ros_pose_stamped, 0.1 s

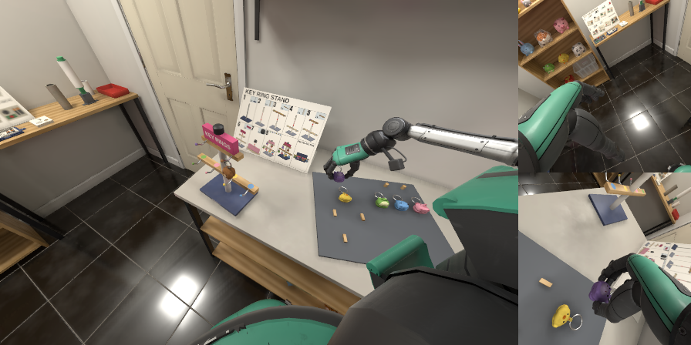R 359 -479 936, 4 -18 -98, 58 80 -12, 32, tips 15 22 124, 24 69 125, 6 68 125, -10 41 60, -21 41 54. L 253 463 1276, 11 -17 -98, -82 -57 1, 96, tips 15 12 123, 21 -106 124, 4 -106 125, -13 -107 122, -28 -104 102. Base. Head -25 43. Camera 99 -35 1378, 63 -31 -72, -42 -91 2
right_pose: {position: {x: 0.3587, y: -0.4794, z: 0.9358}, orientation: {x: 0.304, y: 0.948, z: -0.079, w: 0.048}}
right_gripper: {position: 0.0321}
right_thumb: {thumb_x: 0.0148, thumb_y: 0.0216, thumb_z: 0.1238}
right_index: {index_x: 0.0236, index_y: 0.0689, index_z: 0.1252}
right_middle: {middle_x: 0.0065, middle_y: 0.0683, middle_z: 0.1249}
right_ring: {ring_x: -0.0103, ring_y: 0.0410, ring_z: 0.0599}
right_little: {little_x: -0.0215, little_y: 0.0407, little_z: 0.0542}
left_pose: {position: {x: 0.2525, y: 0.4626, z: 1.2763}, orientation: {x: 0.882, y: -0.461, z: 0.088, w: 0.050}}
left_gripper: {position: 0.0960}
left_thumb: {thumb_x: 0.0150, thumb_y: 0.0120, thumb_z: 0.1231}
left_index: {index_x: 0.0211, index_y: -0.1057, index_z: 0.1242}
left_middle: {middle_x: 0.0040, middle_y: -0.1062, middle_z: 0.1253}
left_ring: {ring_x: -0.0126, ring_y: -0.1069, ring_z: 0.1215}
left_little: {little_x: -0.0281, little_y: -0.1044, little_z: 0.1022}
base: {forward: 0.0000, left: 0.0000, turn_left: 0.000}
head: {pan: -0.435, tilt: 0.748}

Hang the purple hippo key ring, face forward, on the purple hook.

right_pose: {position: {x: 0.3897, y: -0.4349, z: 0.9651}, orientation: {x: 0.308, y: 0.943, z: -0.103, w: 0.071}}
right_gripper: {position: 0.0168}
right_thumb: {thumb_x: 0.0158, thumb_y: 0.0275, thumb_z: 0.1229}
right_index: {index_x: 0.0234, index_y: 0.0662, index_z: 0.1246}
right_middle: {middle_x: 0.0064, middle_y: 0.0663, middle_z: 0.1243}
right_ring: {ring_x: -0.0103, ring_y: 0.0420, ring_z: 0.0589}
right_little: {little_x: -0.0214, little_y: 0.0406, little_z: 0.0532}
left_pose: {position: {x: 0.2525, y: 0.4628, z: 1.2762}, orientation: {x: 0.882, y: -0.461, z: 0.088, w: 0.050}}
head: {pan: -0.436, tilt: 0.745}
